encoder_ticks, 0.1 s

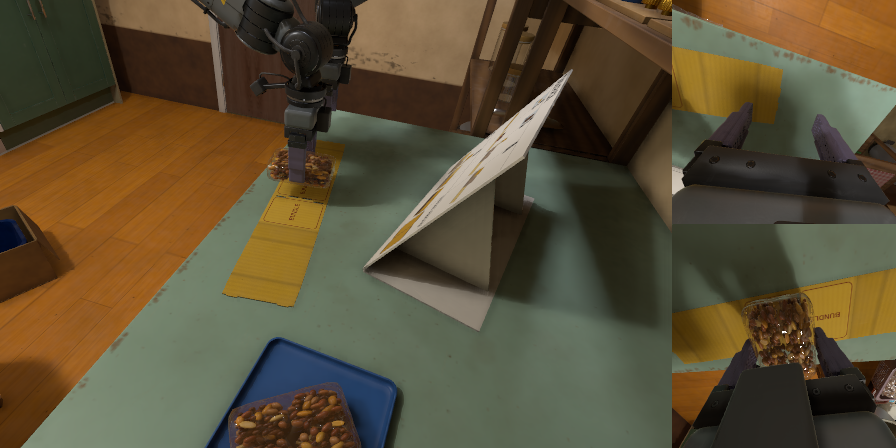R joints -40 22 -27 112 6 -67 -9, 122 -181 65, 0 -1 -100, 60 -80 0, 81. L joints -15 20 -92 99 56 -71 75, -20 14 72, 0 0 -100, -60 80 0, 84. Torso joints 662. Base. Camera 600 -594 432, -52 58 -63, 69 72 8
1593,2296,1740,3322,2122,1280,1950,81,1880,2273,997,3169,2683,1240,2897,84,662,0,0,2048

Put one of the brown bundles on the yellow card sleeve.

1615,2302,1688,3292,2166,1296,1955,79,1879,2273,998,3169,2682,1240,2897,84,662,0,0,2048
